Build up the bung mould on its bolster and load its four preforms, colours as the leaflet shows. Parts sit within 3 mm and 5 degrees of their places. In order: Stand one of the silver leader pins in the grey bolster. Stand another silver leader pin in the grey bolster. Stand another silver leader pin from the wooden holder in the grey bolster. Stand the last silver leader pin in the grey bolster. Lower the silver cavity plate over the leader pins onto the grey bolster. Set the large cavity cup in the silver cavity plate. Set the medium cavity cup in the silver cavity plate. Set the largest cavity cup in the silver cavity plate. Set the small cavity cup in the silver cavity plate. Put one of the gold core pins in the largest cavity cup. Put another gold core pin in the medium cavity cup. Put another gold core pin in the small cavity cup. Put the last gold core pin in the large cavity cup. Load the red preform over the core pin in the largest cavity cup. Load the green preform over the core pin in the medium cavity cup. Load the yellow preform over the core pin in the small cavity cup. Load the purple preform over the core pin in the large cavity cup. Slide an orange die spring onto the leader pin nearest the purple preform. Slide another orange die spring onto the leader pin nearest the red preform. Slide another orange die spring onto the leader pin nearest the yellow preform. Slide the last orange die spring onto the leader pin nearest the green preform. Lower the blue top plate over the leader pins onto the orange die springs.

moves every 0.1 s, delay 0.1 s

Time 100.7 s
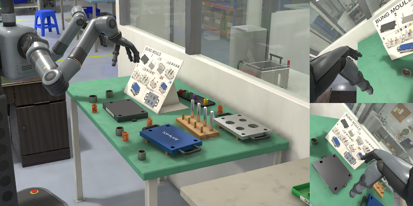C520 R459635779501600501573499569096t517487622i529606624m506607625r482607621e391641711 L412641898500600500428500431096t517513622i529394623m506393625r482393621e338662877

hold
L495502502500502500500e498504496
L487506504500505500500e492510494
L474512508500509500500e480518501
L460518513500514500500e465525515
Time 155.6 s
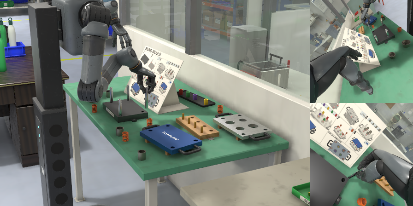C520 R484673785502600501587497550006t517537623i525560624m506558625r486543556e431643689 L444645912500600500436500577096t517513622i529394623m506393625r482393621e369609872

R493508504500503500500
R499504500
R500501499
hold
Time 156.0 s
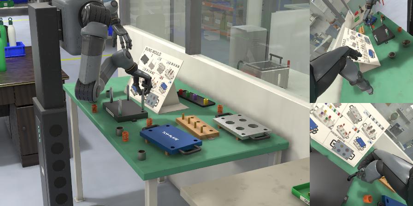C520 R481676787503600501588497547006t517537623i525560624m506558625r486543556e428643692 L444645912500600500436500577096t517513622i529394623m506393625r482393621e369609872

hold
R500500499
R499502498501500499500
R498503497
R498504497500500499500
R498504498500500499500
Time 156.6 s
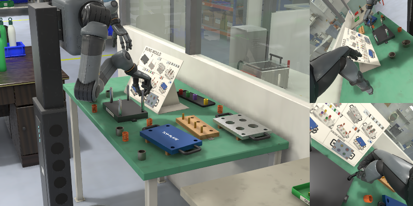C520 R480677787503600501588496547006t517537623i525560624m506558625r486543556e427642690 L444645912500600500436500577096t517513622i529394623m506393625r482393621e369609872

R499505499
R500505500
R500505500
R500505500
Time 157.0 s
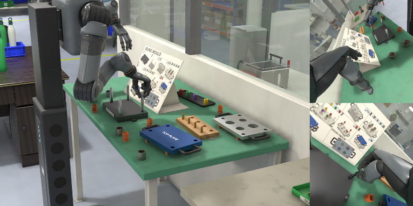C520 R480680786504600501588496547006t517537623i525560624m506558625r486543556e427642689 L444645912500600500436500577096t517513622i529394623m506393625r482393621e369609872

R500505500
R500505500
R500505500
R500505499
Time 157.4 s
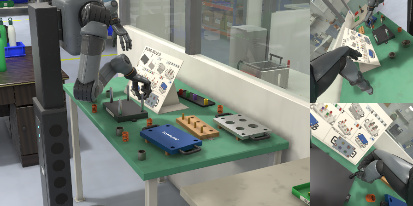C520 R480682786504600501588496547006t517537623i525560624m506558625r486543556e427642689 L444645912500600500436500577096t517513622i529394623m506393625r482393621e369609872

R500505499
R500505500
R500504500
R500503500
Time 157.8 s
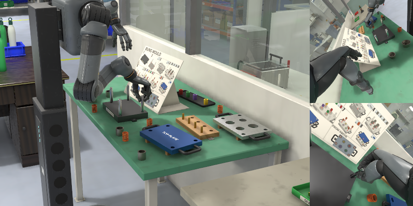C520 R480684786504600501588496547006t517537623i525560624m506558625r486543556e427642689 L444645912500600500436500577096t517513622i529394623m506393625r482393621e369609872

hold
hold
R500500500
hold
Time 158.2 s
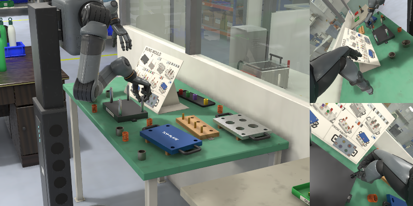C520 R480685786505600502588495547006t517537623i525560624m506558625r486543556e427642689 L444645912500600500436500577096t517513622i529394623m506393625r482393621e369609872

R500500500
hold
Rm500487493
hold
Rt501512496i500494498m500493497
R500499500t500501500i500499500m500500501
R500498500t500499500i500501500m500501500
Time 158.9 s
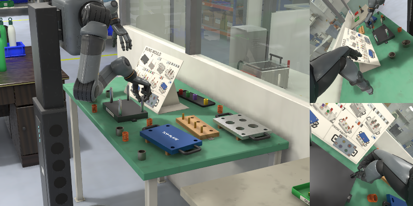C520 R480684786504600501588495547006t517536623i525560624m506558625r486543556e427642689 L444645912500600500436500577096t517513622i529394623m506393625r482393621e369609872

Rt500499500i500502500m500502500
Rt500499499m500502499
Rt500498500i500502500m500502500
Rt500490500i501509500m500509500r500499504
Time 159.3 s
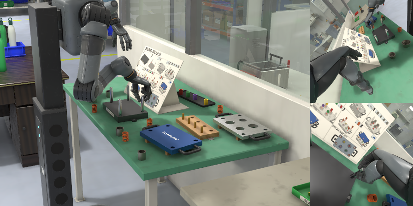C520 R480684786504600501588496547011t517534623i525562624m506561625r486543556e427642689 L444645912500600500436500577096t517513622i529394623m506393625r482393621e369609872

Rt500490500i501510500m500510500r500499505
Ri501507500m500507499r500499505
Ri500501500r500499505
R500498500t500497500i500501500m500502500r500499505
